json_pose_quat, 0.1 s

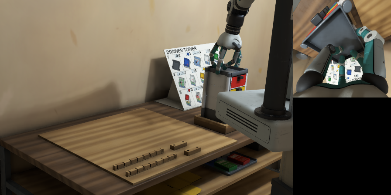R 672 -120 1053, 16 5 -99, 90 39 17, 31, tips 0 -4 144, 60 -17 150, 19 27 147, -19 26 147, -61 -17 150. Base. Camera -932 890 1447, 89 -37 -28, -37 -93 5
{"arm": {"position": [0.672, -0.120, 1.053], "rotation": [0.055, 0.548, 0.832, 0.066], "gripper": 0.031, "thumb": [0.000, -0.004, 0.144], "index": [0.060, -0.017, 0.150], "middle": [0.019, 0.027, 0.147], "ring": [-0.019, 0.026, 0.147], "little": [-0.061, -0.017, 0.150]}, "base": [0.000, 0.000, 0.000]}

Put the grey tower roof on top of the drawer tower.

{"arm": {"position": [0.672, -0.121, 1.048], "index": [0.042, -0.015, 0.149], "middle": [0.020, 0.026, 0.147], "little": [-0.043, -0.015, 0.149]}}
